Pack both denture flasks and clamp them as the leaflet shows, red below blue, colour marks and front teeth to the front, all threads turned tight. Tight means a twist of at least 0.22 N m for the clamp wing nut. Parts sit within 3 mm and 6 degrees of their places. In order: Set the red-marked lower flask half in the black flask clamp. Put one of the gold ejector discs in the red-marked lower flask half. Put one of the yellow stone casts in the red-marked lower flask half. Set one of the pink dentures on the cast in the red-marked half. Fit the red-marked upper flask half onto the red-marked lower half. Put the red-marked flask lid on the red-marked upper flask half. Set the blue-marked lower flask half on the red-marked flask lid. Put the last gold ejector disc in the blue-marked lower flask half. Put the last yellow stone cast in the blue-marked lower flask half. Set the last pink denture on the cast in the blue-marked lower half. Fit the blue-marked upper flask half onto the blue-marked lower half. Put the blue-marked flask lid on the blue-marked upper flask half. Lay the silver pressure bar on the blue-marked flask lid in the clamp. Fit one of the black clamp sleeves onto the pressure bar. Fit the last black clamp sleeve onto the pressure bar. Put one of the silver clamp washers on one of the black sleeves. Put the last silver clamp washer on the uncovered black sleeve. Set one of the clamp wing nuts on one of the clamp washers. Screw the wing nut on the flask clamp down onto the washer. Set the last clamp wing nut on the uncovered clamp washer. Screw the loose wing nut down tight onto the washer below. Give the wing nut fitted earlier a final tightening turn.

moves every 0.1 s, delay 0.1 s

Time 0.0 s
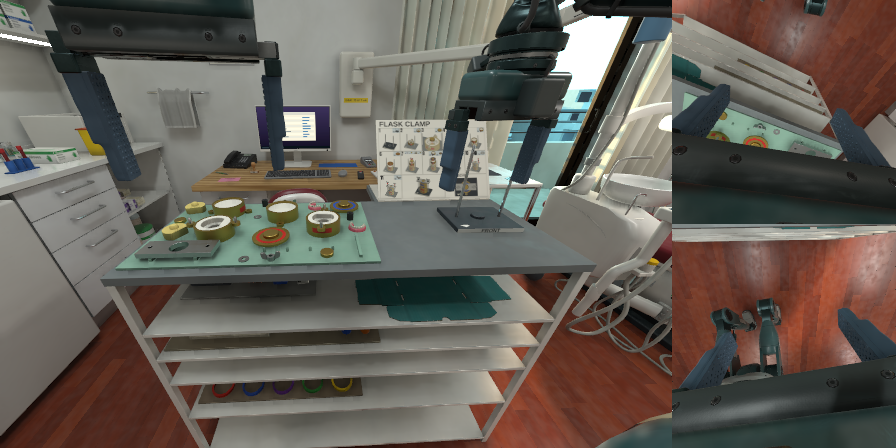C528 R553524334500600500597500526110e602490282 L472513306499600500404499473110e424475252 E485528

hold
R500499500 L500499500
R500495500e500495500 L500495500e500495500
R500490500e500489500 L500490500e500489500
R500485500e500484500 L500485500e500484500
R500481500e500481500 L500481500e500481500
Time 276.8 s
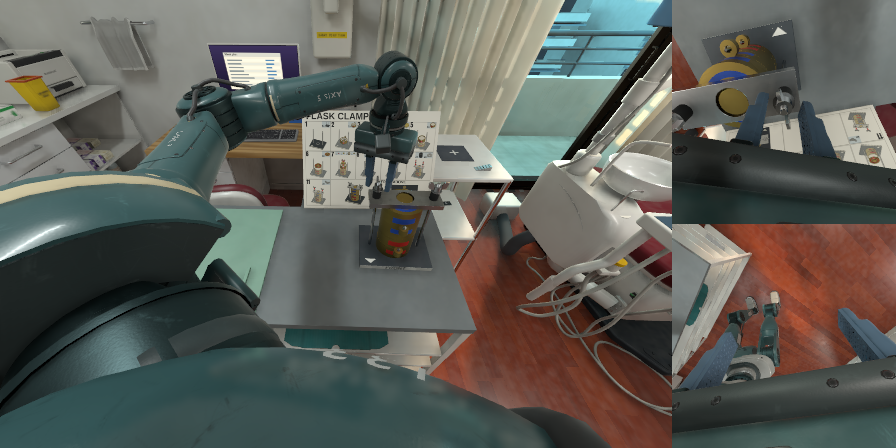C545 R616517247500600500574500433110e599484177 L525581365500600500411500545034e452538353 E542545

L508479499500489500500
L520483499500474500500
L530491499500462500500
L535497498500455500500
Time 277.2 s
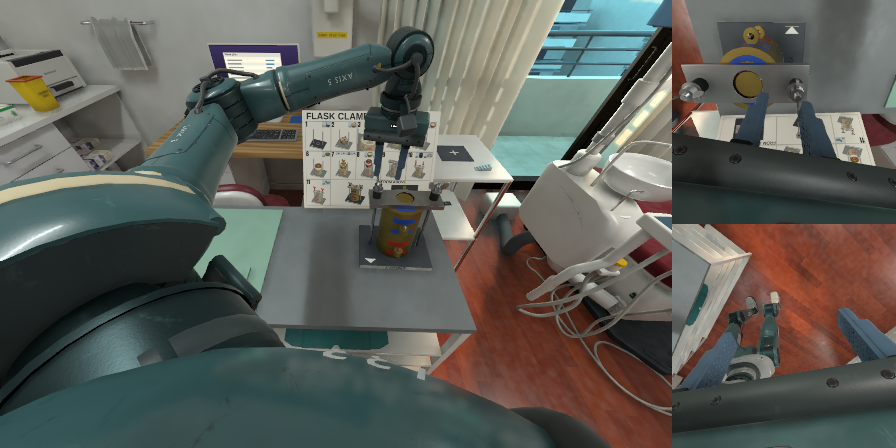C545 R616517247500600500574500433110e599484177 L530573365500600500402500521034e456536353 E542545

L537500498499451500500
L537500498499451500500
L537500498500451500500
L537500498500451500500
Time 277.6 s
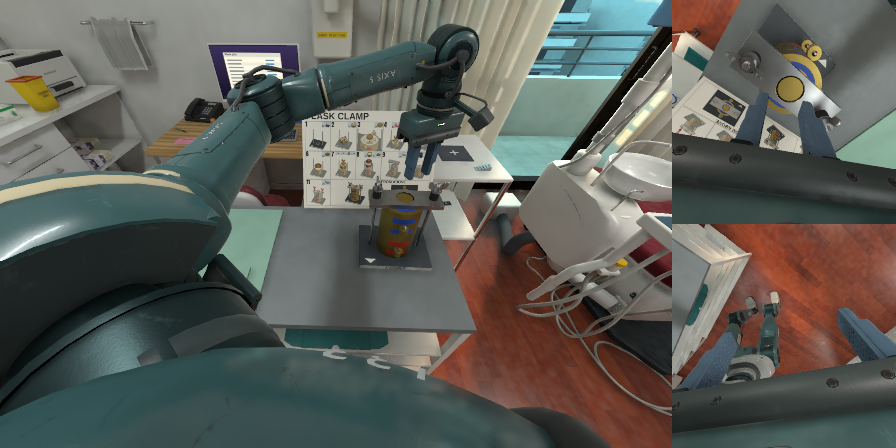C545 R616517247500600500574500433110e599484177 L547572364500600499413499450034e472535353 E542545

L529507499500461500500
L518517499501475500500
L508521499501488500500
L503518500500496500474
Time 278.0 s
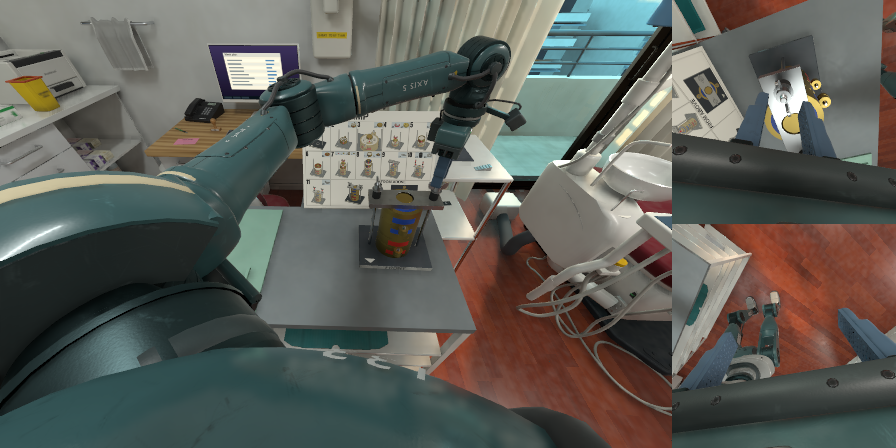C545 R616517247500600500574500433110e599484177 L557577364500600500448500415034e484535350 E542545

L500511500
L500504500500500499500
hold
hold
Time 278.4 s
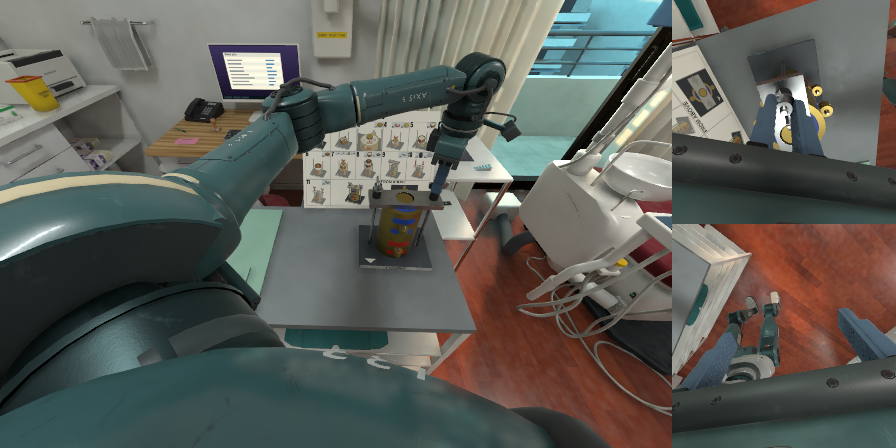C545 R616517247500600500574500433110e599484177 L558581364500600500450500414017e485538350 E542545

hold
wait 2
L500500501500521500500
L500500501500541500500
L500500501500549500500
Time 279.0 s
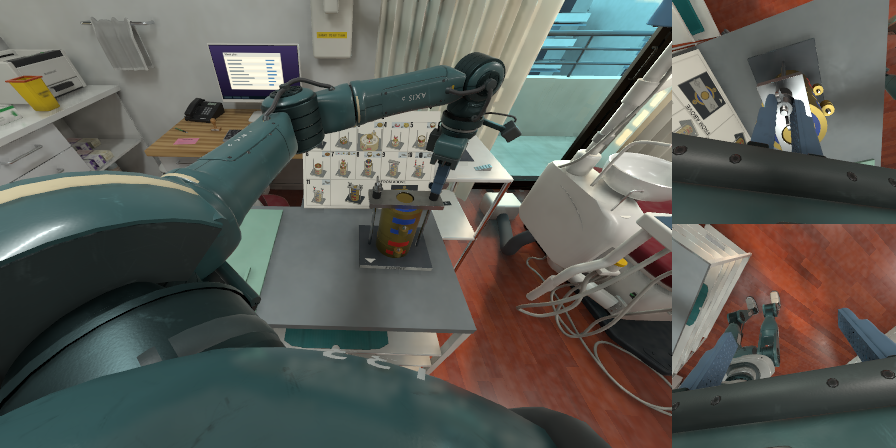C545 R616517247500600500574500433110e599484178 L558581364500600500440500420016e484538350 E542545

L500500501501548499500
L500500501501537499500
L500500501500525500500
L500500501500519500500
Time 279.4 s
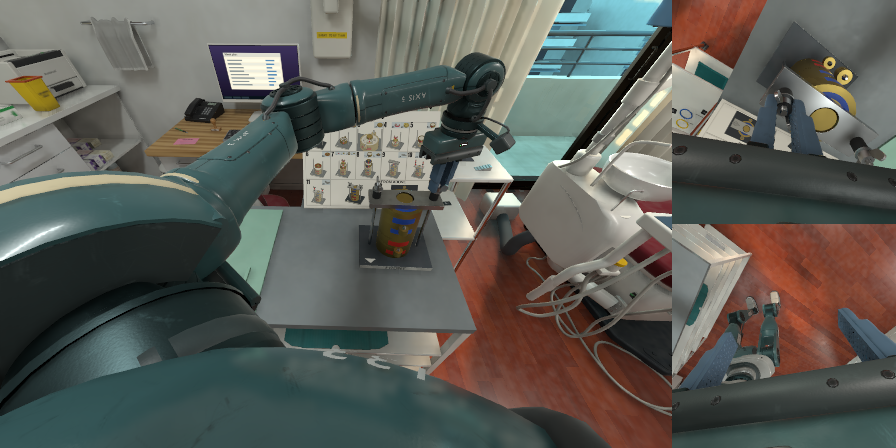C545 R616517247500600500574500433110e599484178 L558581364500600500404500471016e484537351 E542545

L500500500500495500500
hold
hold
hold
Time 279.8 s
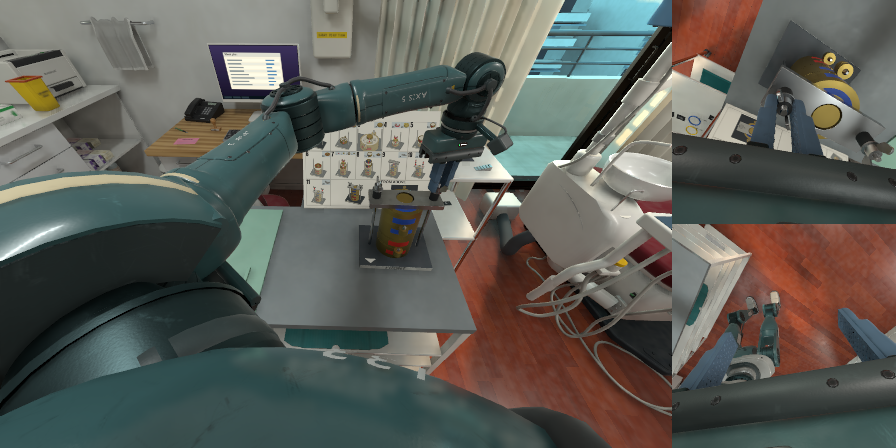C545 R616517247500600500574500433110e599484177 L558581364500600500403500475016e484537350 E542545

hold
L500500500500500500524
hold
hold
hold
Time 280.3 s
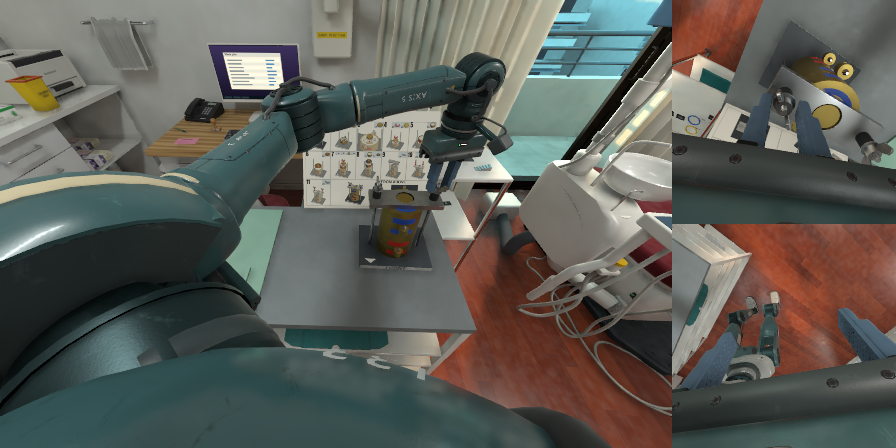C545 R616517247500600500574500433110e599484177 L558581364500600500403500475032e484537350 E542545

hold
hold
L500497500
L500486500
L499475499
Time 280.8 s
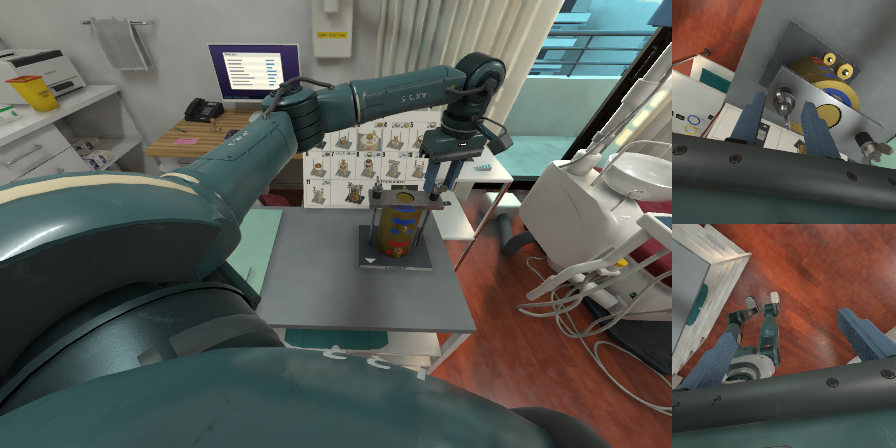C545 R616517247500600500574500433110e599484177 L558581364500600500403500475040e484537350 E542545

L497469499500499500500
L489469499500496500530
L472477497500490500500e473484506
L456486495500485500500e454487508
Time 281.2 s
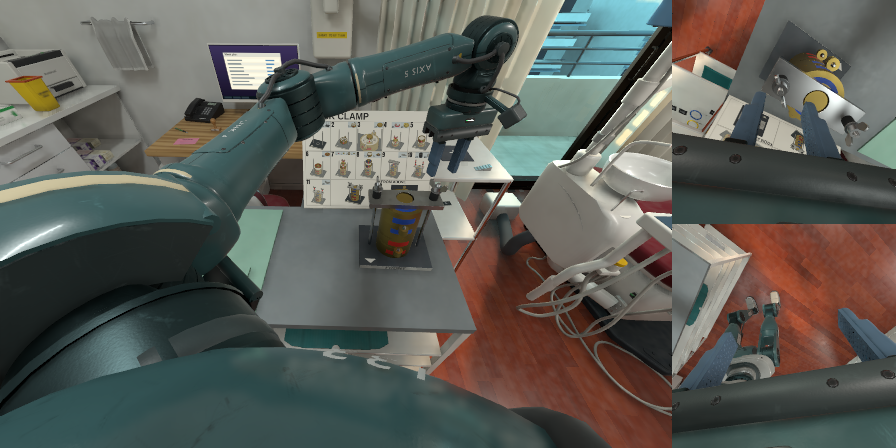C545 R616517247500600500574501433110e599484177 L555568364500600500404500472040e483532350 E542545

L447493493500483500500e447496507
L445497492499482500500
L446497493499481500500
L446498493499481501500
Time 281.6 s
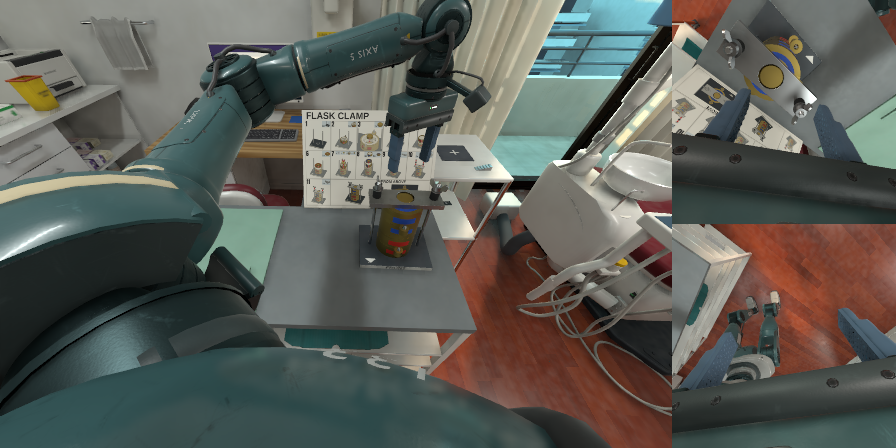C545 R616517247500600500574501433110e599484177 L534564361501600500414501450070e462529353 E542545

L446497493499482501500
L445497492499482501500
L445497493500482501500
L449497493500483500500
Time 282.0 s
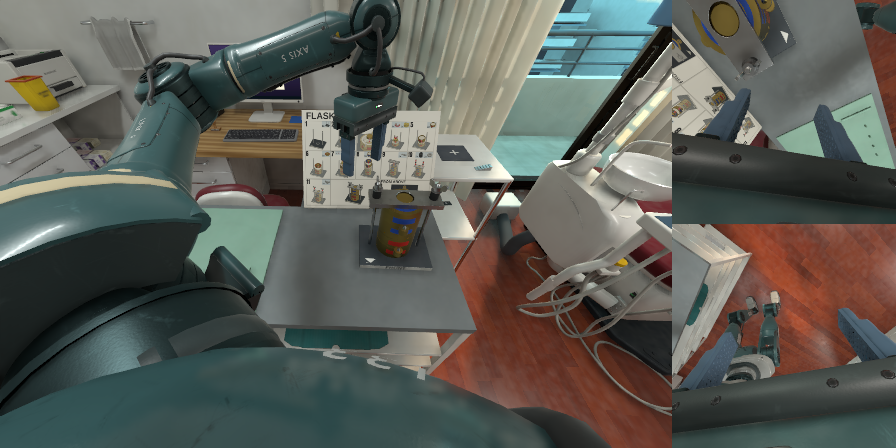C545 R616517247499600500574501433110e599484177 L511563357501600500431500428070e439531350 E542545

L457498494499485500500
L467499496499489501500
L483500498500494501500
L496500499
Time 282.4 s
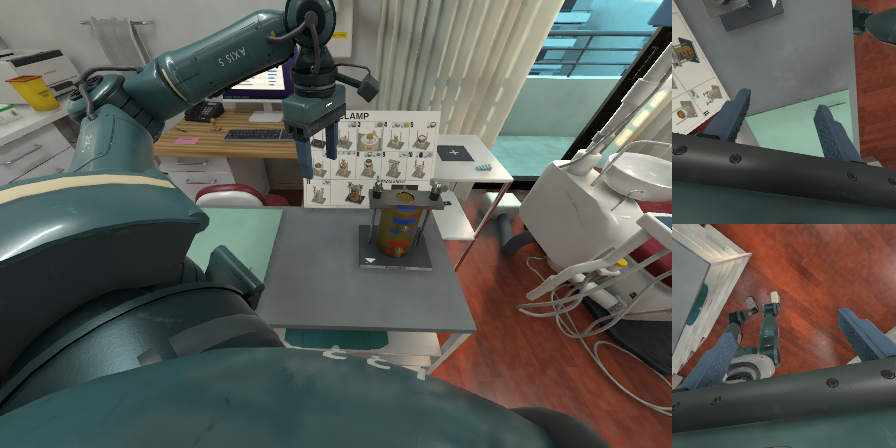C545 R616517247500600500574501433110e599484177 L492562355501600500448500414070e422533342 E542545

L500500500
hold
hold
hold
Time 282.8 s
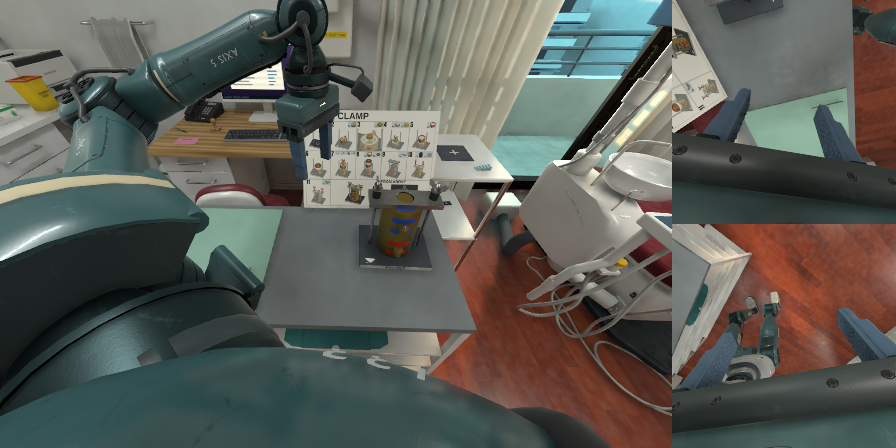C545 R616517247500600500574500433110e599484177 L491562355500600500450500414070e421533342 E542545

hold
hold
hold
hold
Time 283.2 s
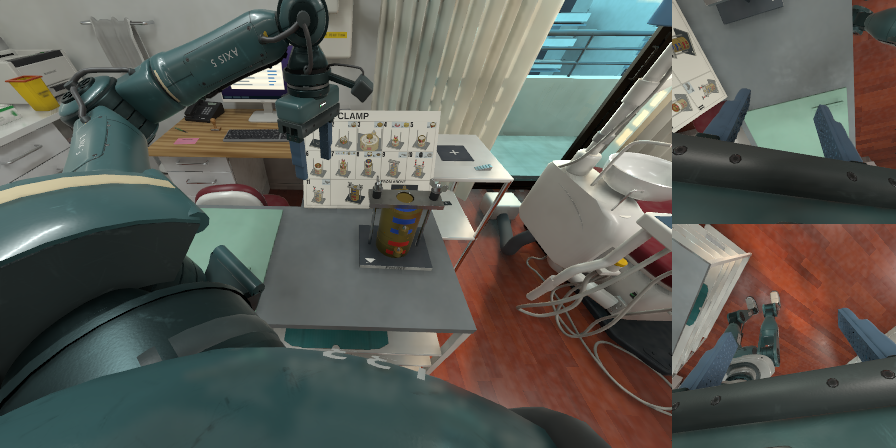C545 R616517247500600500574500433110e599484177 L491562355500600500450500414070e421533342 E542545

hold
hold
hold
hold
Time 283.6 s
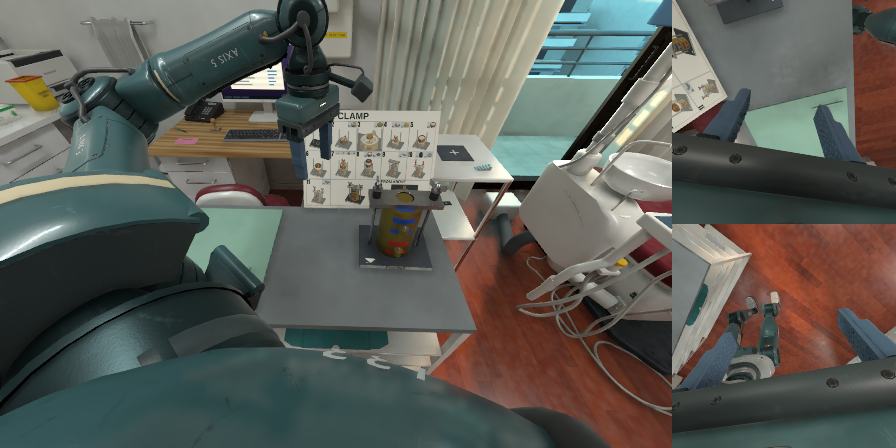C545 R616517247500600500574500433110e599484177 L491562355500600500450500414070e421533342 E542545

done
